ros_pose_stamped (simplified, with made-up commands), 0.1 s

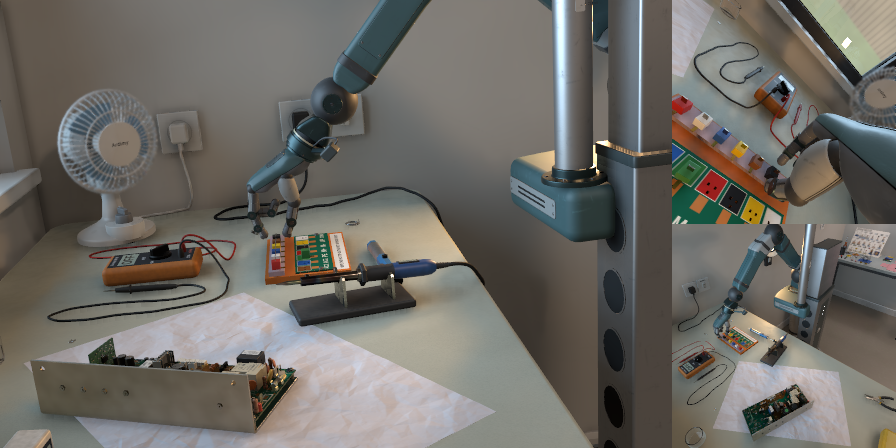R 192 586 39, 5 1 -100, 18 98 2, 12, tips 15 28 124, 15 66 126, 7 43 74. Base. Camera -1140 653 417, 95 -12 -27, -15 -98 -9
pose: {position: {x: 0.1918, y: 0.5860, z: 0.0387}, orientation: {x: 0.093, y: 0.995, z: 0.008, w: 0.023}}
gripper: {position: 0.0117}
thumb: {thumb_x: 0.0149, thumb_y: 0.0278, thumb_z: 0.1243}
index: {index_x: 0.0149, index_y: 0.0656, index_z: 0.1256}
middle: {middle_x: 0.0066, middle_y: 0.0432, middle_z: 0.0740}
base: {forward: 0.0000, left: 0.0000, turn_left: 0.000}

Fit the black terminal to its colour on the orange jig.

pose: {position: {x: 0.1912, y: 0.5863, z: 0.0325}, orientation: {x: 0.093, y: 0.995, z: 0.009, w: 0.023}}
gripper: {position: 0.0041}
thumb: {thumb_x: 0.0154, thumb_y: 0.0327, thumb_z: 0.1238}
index: {index_x: 0.0154, index_y: 0.0607, index_z: 0.1251}
middle: {middle_x: 0.0066, middle_y: 0.0431, middle_z: 0.0736}
base: {forward: -0.0001, left: 0.0000, turn_left: 0.000}
